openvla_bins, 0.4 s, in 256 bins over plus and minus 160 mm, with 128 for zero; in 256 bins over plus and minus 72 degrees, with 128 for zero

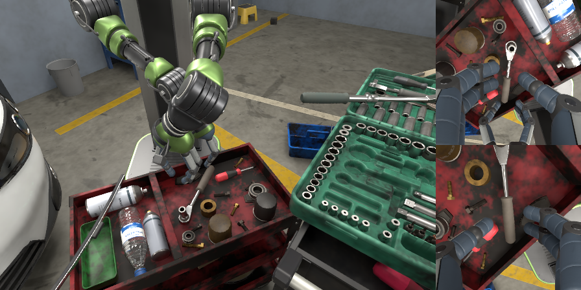R -59 47 785, -5 85 52, -94 -22 27, 38, tips 0 -28 146, 12 27 147, -12 27 147. L -94 69 629, 1 75 66, -94 -21 26, 23, tips 0 21 146, 12 -19 146, -12 -19 146. Camera 1205, -1 -75 -66

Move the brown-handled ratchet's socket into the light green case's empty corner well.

128 149 146 128 128 128 76 128 128 128 128 128 128 128 128 128 128 148 147 128 128 128 46 128 128 128 128 128 128 128 128 128
